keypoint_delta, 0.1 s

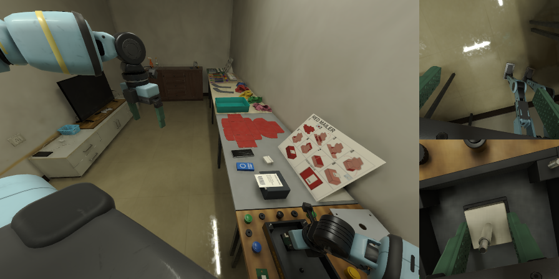R 309 607 195, -2 97 25, 100 0 7, 43. L -212 232 433, 0 100 0, 89 0 -45, 110. Base. Camera 647, 0 59 81, 100 0 0

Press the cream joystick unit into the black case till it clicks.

R500498500485500497515500499 L500501500 B500500500
